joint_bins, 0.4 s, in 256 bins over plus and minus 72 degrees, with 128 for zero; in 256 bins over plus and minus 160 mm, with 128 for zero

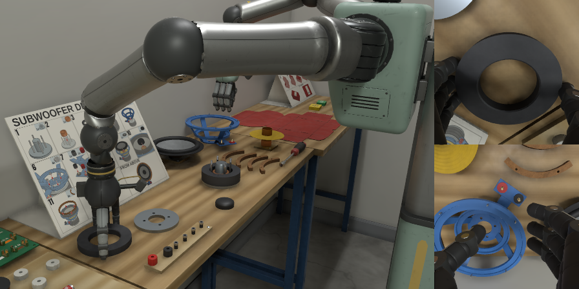R joints 118 34 -130 89 -67 23 48, 588 -272 1023, -1 0 -100, -6 100 0, 48, tips 0 -34 145, 23 32 147, 0 32 147, -23 32 147. L joints 97 58 -123 86 -63 5 68, 522 447 868, -1 1 -100, -64 77 1, 117, tips 0 70 145, 23 -60 147, 0 -64 147, -23 -61 147. Torso joints 784. Base. Camera -92 1073 1380, 44 -84 -32, -88 -48 3

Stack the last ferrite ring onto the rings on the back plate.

128 128 128 128 128 128 128 97 128 128 128 128 128 128 128 128 128 128 128 128 128 128 128 128 128 128 128 198 128 111 128 128 139 129 128 138 129 128 139 129 128 128 128 128
